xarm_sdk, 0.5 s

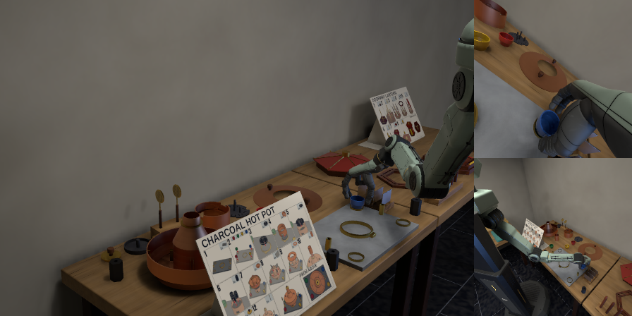R 241 -640 63, 0 -1 -100, 80 -60 1, 64, tips 19 13 149, 31 96 150, 8 96 150, -14 50 70. Base. Camera 535 1250 872, 9 -94 -34, -99 -10 2
arm.set_servo_cartesian([240.6, -639.8, 63.2, 179.5, 0.6, 53.5])
arm.set_gripper_position(473)
arm.move_thumb(19.4, 13.0, 148.7)
arm.move_index(30.7, 95.9, 150.0)
arm.move_middle(8.2, 96.5, 149.9)
arm.move_ring(-13.7, 50.0, 70.3)
base.move(0.0, 0.0, 0.0)

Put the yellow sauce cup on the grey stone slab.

arm.set_servo_cartesian([311.5, -589.1, 94.3, 179.7, 0.3, 43.1])
arm.set_gripper_position(579)
arm.move_thumb(19.4, 6.2, 148.7)
arm.move_index(30.7, 104.4, 150.0)
arm.move_middle(8.2, 104.4, 149.8)
arm.move_ring(-13.7, 48.0, 79.4)
base.move(0.1, 0.0, 0.0)
